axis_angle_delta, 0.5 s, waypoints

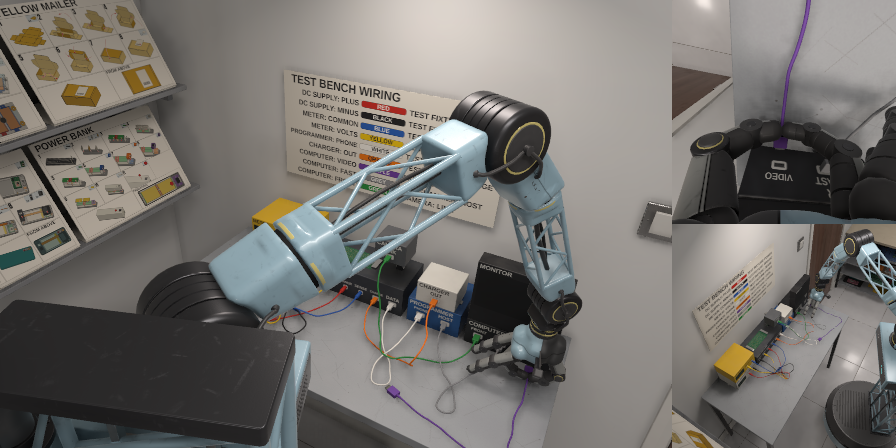R 531 -573 26, 13 -2 -99, 22 97 1, 0, tips 0 -14 158, 30 126 155, 0 7 160, -30 126 155. Base. Camera -403 -237 975, 85 12 -52, 15 -99 2

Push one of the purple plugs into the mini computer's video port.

position: 0.7 -0.1 0.5; rotation: -0.46 -0.61 -0.64 1.6; thumb: 0.0 0.2 -0.2; index: 0.0 0.0 0.1; middle: 0.0 -0.5 -0.3; ring: 0.0 0.0 0.0
base: 0.0 0.0 0.0
